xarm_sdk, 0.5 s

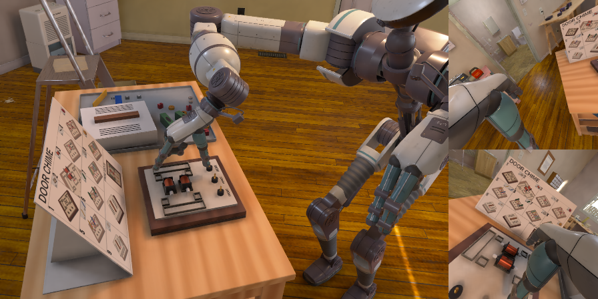R 714 -248 86, 8 -3 -100, 93 -36 9, 85, tips 21 -13 152, 22 130 152, 9 55 93. L 617 291 294, 0 0 -100, -100 -9 0, 119, tips 22 14 152, 30 -130 154, 6 -130 154. Base. Camera 1180 470 732, -54 -62 -57, -78 63 5
right.set_servo_cartesian([714.2, -248.1, 85.6, 175.0, 0.1, 68.5])
right.set_gripper_position(609)
right.move_thumb(21.5, -13.4, 151.9)
right.move_index(21.5, 129.9, 152.5)
right.move_middle(8.9, 54.7, 93.0)
left.set_servo_cartesian([617.2, 291.1, 294.3, -179.8, -0.1, -84.9])
left.set_gripper_position(850)
left.move_thumb(21.5, 13.6, 151.9)
left.move_index(29.9, -129.6, 153.6)
left.move_middle(5.8, -130.2, 154.5)
base.move(0.0, 0.0, 0.0)

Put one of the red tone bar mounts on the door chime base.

right.set_servo_cartesian([689.3, -283.5, 104.6, 175.5, 0.1, 70.2])
right.set_gripper_position(460)
right.move_thumb(21.5, 1.2, 153.0)
right.move_index(21.6, 112.7, 154.6)
right.move_middle(8.9, 54.8, 92.3)
